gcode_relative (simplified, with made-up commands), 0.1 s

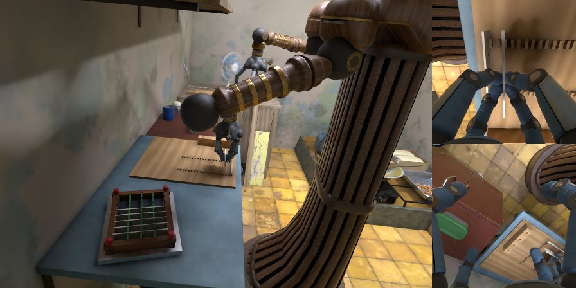R 372 -413 297, 0 0 -100, 0 100 0, 157, tips 0 -89 179, 89 0 179, 0 88 179, -88 0 179. L 420 42 72, 0 0 -100, 57 82 1, 7, tips 0 13 178, 13 -1 178, 1 -13 178, -13 1 178. Base. Camera 262 1150 665, 17 -89 -43, -97 -22 8

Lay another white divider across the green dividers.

T1 G91 G1 X0.0 Y0.0 Z0.0 A0.0 B0.0 C0.0 S157.5
T2 G91 G1 X11.2 Y20.7 Z6.0 A-0.2 B0.3 C5.7 S0.0
